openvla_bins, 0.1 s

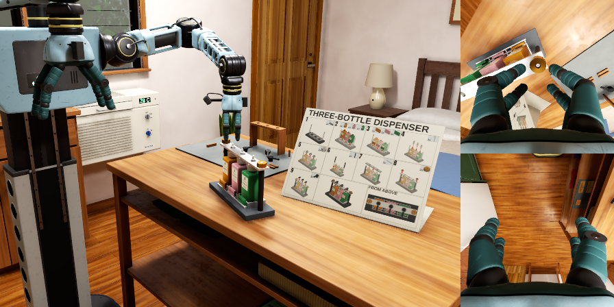R -300 -91 816, -1 95 31, 74 -20 64, 112, tips 19 -66 131, 19 66 131, -19 66 131, -19 -66 131. L 5 -62 1378, -1 95 31, -1 -31 95, 34, tips 19 25 131, 19 -25 131, -19 -24 131, -19 25 131. Base. Camera 548, 1 -95 -31

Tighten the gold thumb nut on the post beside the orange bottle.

128 128 128 128 128 128 255 128 128 128 128 128 128 128 128 128 128 128 128 128 129 128 128 128 128 77 128 128 128 128 128 128 128 128 128 128 128 128 128 128 128
